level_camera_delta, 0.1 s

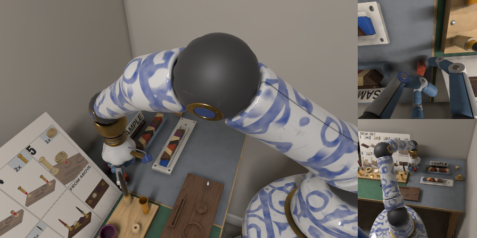R -169 578 401, 0 100 0, -83 0 -56, 49, tips 0 28 102, 30 17 147, -30 17 146. Base. Camera 606, -1 67 74, 100 2 0

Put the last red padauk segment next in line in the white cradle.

R500504500500500500501t500500500i501501499m500500500 B500500500
